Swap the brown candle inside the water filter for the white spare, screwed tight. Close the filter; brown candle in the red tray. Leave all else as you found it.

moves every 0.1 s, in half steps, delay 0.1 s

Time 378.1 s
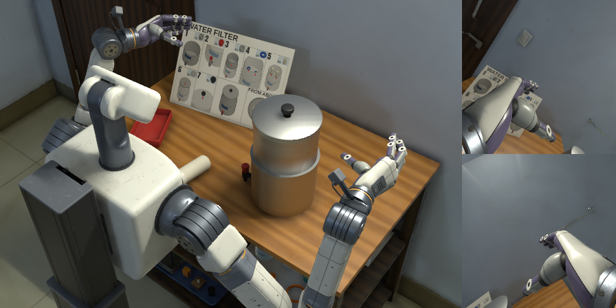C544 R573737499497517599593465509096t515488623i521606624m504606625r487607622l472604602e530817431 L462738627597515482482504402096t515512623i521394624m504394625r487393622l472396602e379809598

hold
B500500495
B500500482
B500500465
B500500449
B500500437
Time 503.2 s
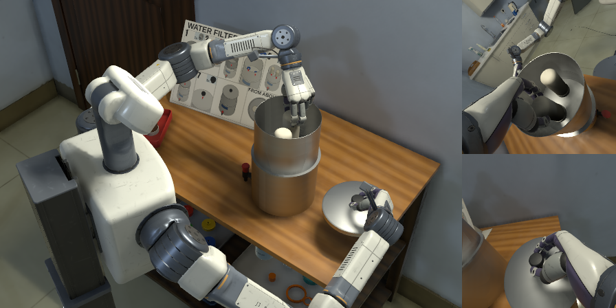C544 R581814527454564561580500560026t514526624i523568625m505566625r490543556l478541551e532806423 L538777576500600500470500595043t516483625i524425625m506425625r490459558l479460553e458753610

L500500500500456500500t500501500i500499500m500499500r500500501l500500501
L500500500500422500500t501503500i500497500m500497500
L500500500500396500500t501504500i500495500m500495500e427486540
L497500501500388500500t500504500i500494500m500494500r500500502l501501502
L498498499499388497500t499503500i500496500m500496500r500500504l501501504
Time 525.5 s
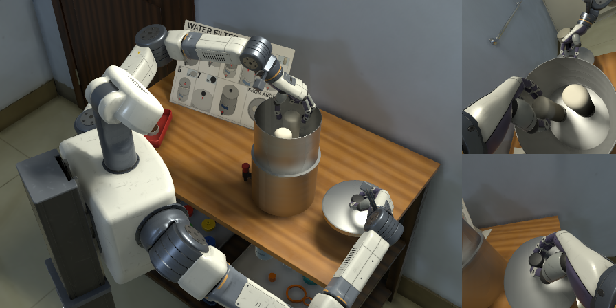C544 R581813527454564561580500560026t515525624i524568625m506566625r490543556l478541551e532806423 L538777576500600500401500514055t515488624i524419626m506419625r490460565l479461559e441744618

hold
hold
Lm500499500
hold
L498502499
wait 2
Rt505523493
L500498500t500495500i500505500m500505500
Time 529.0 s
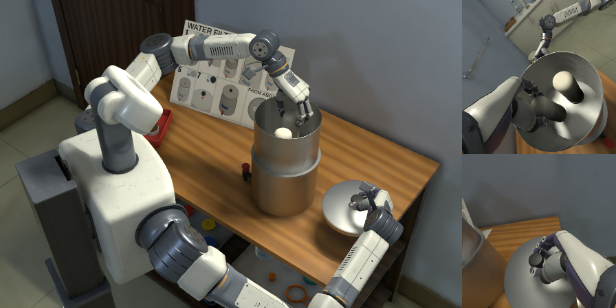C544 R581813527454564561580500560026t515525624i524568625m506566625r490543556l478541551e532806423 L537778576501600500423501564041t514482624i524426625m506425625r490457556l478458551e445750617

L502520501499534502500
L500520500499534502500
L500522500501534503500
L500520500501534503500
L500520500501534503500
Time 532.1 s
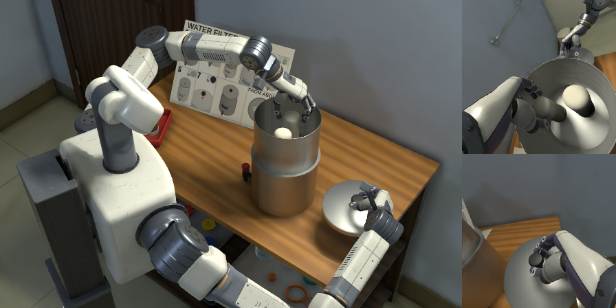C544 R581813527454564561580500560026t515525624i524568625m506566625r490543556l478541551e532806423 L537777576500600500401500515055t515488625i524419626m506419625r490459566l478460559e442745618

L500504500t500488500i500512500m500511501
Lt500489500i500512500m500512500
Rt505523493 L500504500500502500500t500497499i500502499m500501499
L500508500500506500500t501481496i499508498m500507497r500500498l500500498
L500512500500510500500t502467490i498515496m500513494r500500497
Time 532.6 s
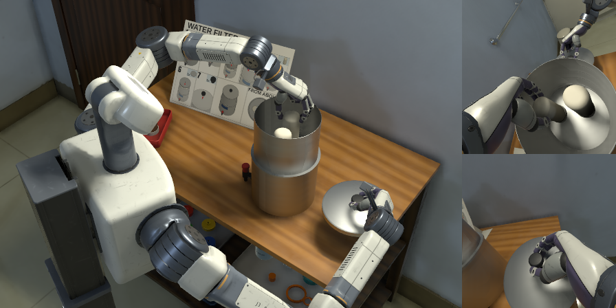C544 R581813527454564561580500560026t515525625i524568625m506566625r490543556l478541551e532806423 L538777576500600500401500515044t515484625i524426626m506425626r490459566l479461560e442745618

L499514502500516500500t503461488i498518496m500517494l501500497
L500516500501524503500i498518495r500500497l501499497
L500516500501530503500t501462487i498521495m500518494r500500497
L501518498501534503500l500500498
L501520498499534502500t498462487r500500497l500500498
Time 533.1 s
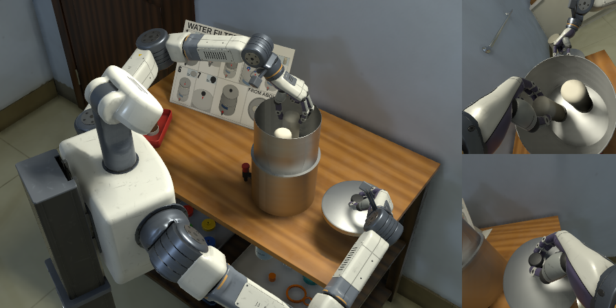C544 R581813527454564561580500560026t516525625i524568625m506566625r490543556l478541551e532806423 L538777576500600500405500530041t520482624i524426625m505427625r490459561l479460555e442747618

L499520497499536502500
L499520497499532502500t495462487r500499497l500499498
L499520497502526501500
Rt503524493i498488497 L499520497502520501500t492463487r500499498l500499498
L502500501500500500500
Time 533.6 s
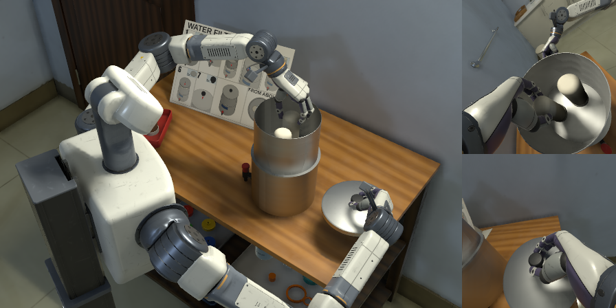C544 R581813527454564561580500560026t516525625i524568625m506566625r490543556l478541551e532806423 L538777576501600500413501550040t523481624i523425625m504428624r490459558l479459553e443750618

Lt489463487r499499498
L502502501
hold
Lt490462486r500499499l500499499
Lt489463487
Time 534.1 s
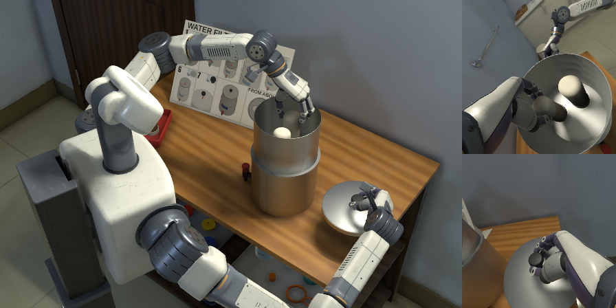C544 R581813527454564561580500560026t516526625i524568625m506566625r490543556l478541551e532806423 L538777576501600500412501548040t521481624i524425626m505427625r490458556l478459551e443749618

Rt502523493
R500488500 L502502501500502500500t495481496i499511498m501509498
R500466500 Lt501500500i500500501m500501500r500501500l500501501
R502434501 Lt501502500i500498500m500498500
R502410501499500502500 Lt500503500i500496500m500496500
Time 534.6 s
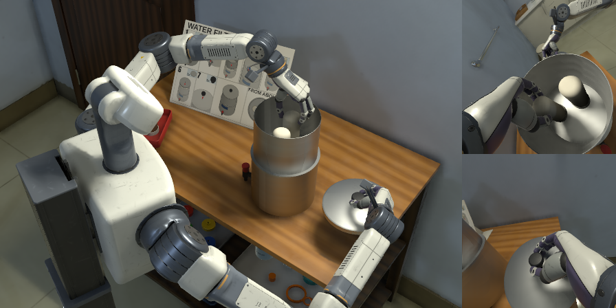C544 R581810527454564561580500560026t515526624i524568625m506566625r490543556l478541551e533805423 L538777576501600500412501548043t522483624i524424626m504426625r490458556l478458551e443749618

R502394501 L499490502t497509500i500491499m500490500r500501502l500500501
R500382500501500503500 L500464500t495508500m501491500r500501503l501500503
R500376500501500503500 L498432499t495505500i500496500m501495500r500501507l501501503
R498374499 L498406499t496500500l501502506
R500374500499500502500 L483398510498494492500t498498500m501501500e482456502
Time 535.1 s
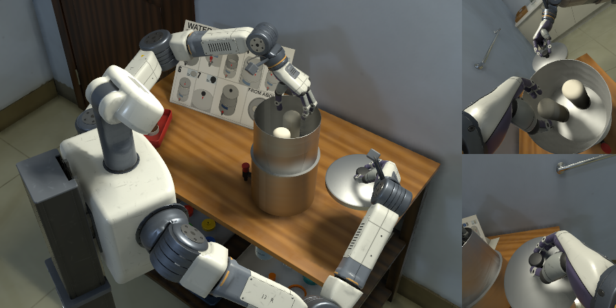C544 R582784527453564561580502560026t515526624i524568625m506566625r490543556l478541551e540795425 L538770576501600500413501549060t517491624i524416626m505417625r490460561l478460554e444747617

R500376500 L457406531496482478500t499498500r500500502l500500503
R489380509501500503500 L427426554496468463500i500501500r500500502l500500502
R469386525 L404446570493460454500r500500502
R445410545 L396458574493456449500r500500502
R427444561 L396464574492456448500
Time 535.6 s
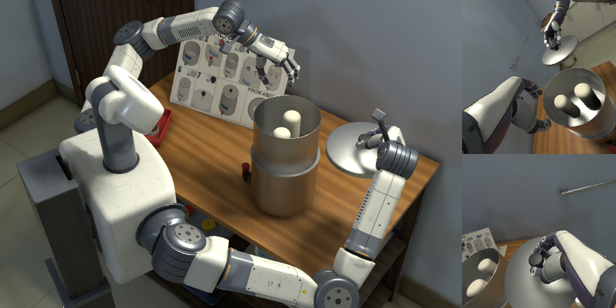C544 R578756530452563561580503560026t515526624i524568625m506566625r490543556l478541551e547781432 L525751586525597500407524530058t516490624i524417626m506417625r490460565l478461559e427743622

R412476573 L398466571493456447500
R405490578 L399466569492456448500
R403494579 L403468567492458451500
R405494578 L412472561493462457500
R405496578e501488559 L427478550496468463500
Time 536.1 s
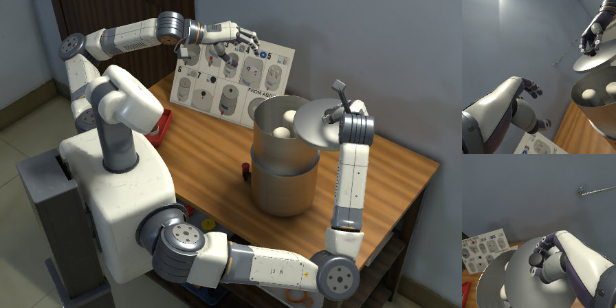C544 R557751547452563561580503560026t515526624i524568625m506566625r490543556l478541551e548779443 L503742603561579510421562496057t516490624i524417626m506417625r490460566l478461559e385751621

R405496578e499488562 L445482538498476472500
R410500574 L464488524498484482500
R420502567
R443516548 L495500504499498497500
R469530525
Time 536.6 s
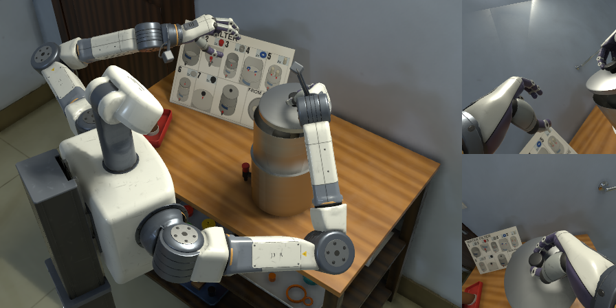C544 R536751564452563561580503560026t515526624i524568625m506566625r490543556l478541551e547777457 L493738610572567519435574483057t516490624i524417626m506417625r490460566l478461559e367753613

R491534506499500502500
R498520499 L501500498
hold
hold
hold
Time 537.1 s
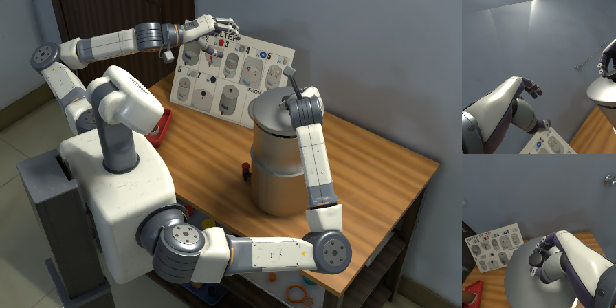C544 R534756566452563561580504560026t515526624i524568625m506566625r490543556l478541551e546780459 L493739610572567519435574484057t516490624i524417626m506417625r490460566l478461559e366753613

hold
hold
hold
R500510500499500502500
R498522499499500504500
R499528497
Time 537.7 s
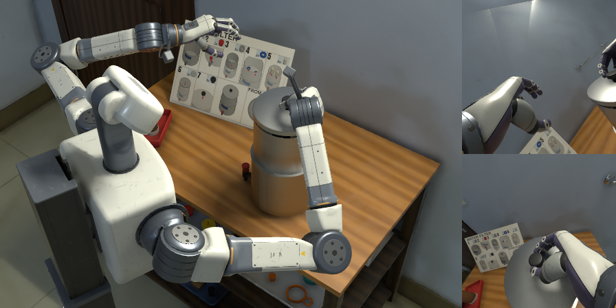C544 R534757566451563560580504560026t515526624i524568625m506566625r490543556l478541551e546780459 L493739610572567519435574484057t516490624i524417626m506417625r490460566l478461559e366753613

R499526497t504523493i498487496
R501522498
R500520500
R500512500
hold
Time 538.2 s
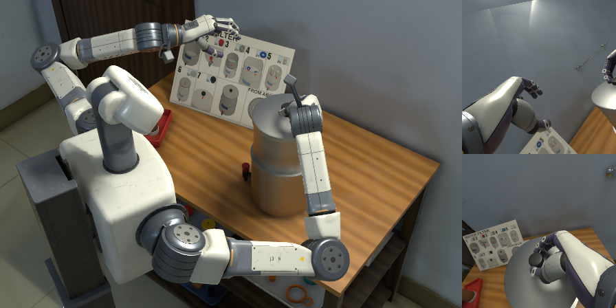C544 R534762566450562560580505560026t515526624i524568625m507566625r490543556l478541551e545784458 L493739610572567519435574484057t516490624i524417626m506417625r490460566l478461559e366753613

hold
hold
hold
R500500500
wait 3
R500502500t502514496i498492498m500495498
Rt500502500i500499500m500499500
Rt500498500i500502500m500502500
R501500498t500496500i500504500m500504500
R508484491t500492500i500508500m500509500r500499501l500499501
R518464481t500480500i500521500m500520500r500499502l501497503
R534444465t500483500i500516500r500498506l500499504
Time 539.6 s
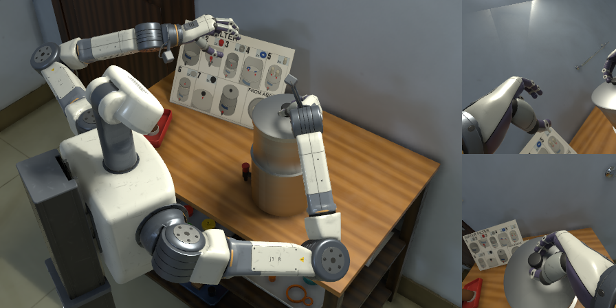C544 R535761565450562560580505560040t515519625i524575625m507573626r490543556l478541551e545784457 L493739610572567519435574484057t516490624i524417626m506417625r490460566l478461559e366753613

R547440449t500489500i499509500r500499504l501499503
R562438438r500499506l501500506
R569444431r500499505
R568448435t500501500
R558456443
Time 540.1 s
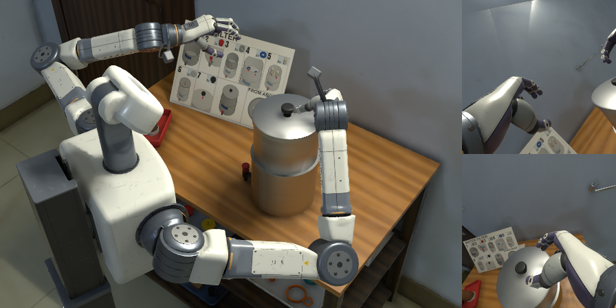C544 R547747552450562560580505560068t515505625i523588626m507588625r490540565l479539558e549777451 L493738610572567519435574484057t516490624i524417626m506417625r490460566l478461559e366753613

R548464455r500500501l500500501
R535474466
R520486482
R507494493
hold
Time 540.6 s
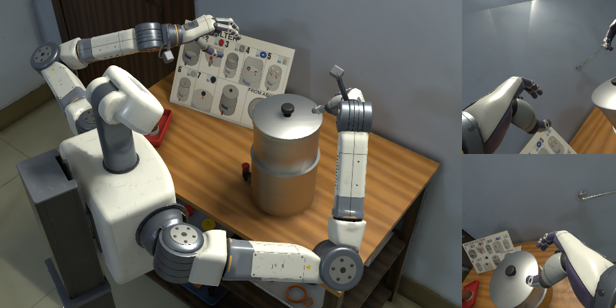C544 R556741544450562560580505560067t515506625i523588626m507588625r490540566l479539560e550772445 L493738610572567519435574484057t516490624i524417626m506417625r490460566l478461559e366753613

R500500500
hold
hold
hold
hold
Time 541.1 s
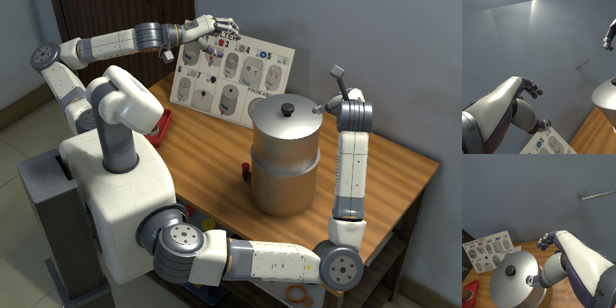C544 R556741544450562560580505560067t515506625i523588626m507588625r490540566l479539560e550772445 L493739610572567519435574484057t516490624i524417626m506417625r490460566l478461559e366753613

hold
hold
hold
hold
hold
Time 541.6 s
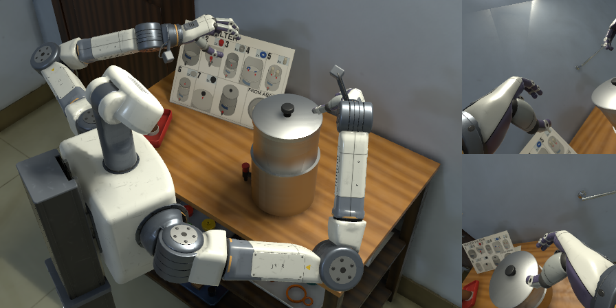C544 R556741544450562560580505560067t515506625i523588626m507588625r490540566l479539560e550772445 L493739610572567519435574484057t516490624i524417626m506417625r490460566l478461559e366753613

done
